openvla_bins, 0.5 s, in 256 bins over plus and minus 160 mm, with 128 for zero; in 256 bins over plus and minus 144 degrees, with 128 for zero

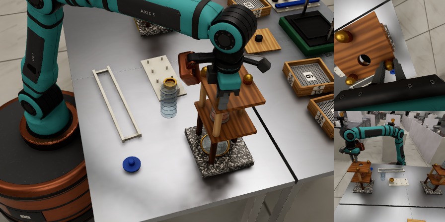R 141 -26 956, 0 67 75, 8 74 -66, 24. Base. Camera 1008, 0 -67 -75

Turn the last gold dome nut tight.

128 128 128 128 134 135 78 128 128 128
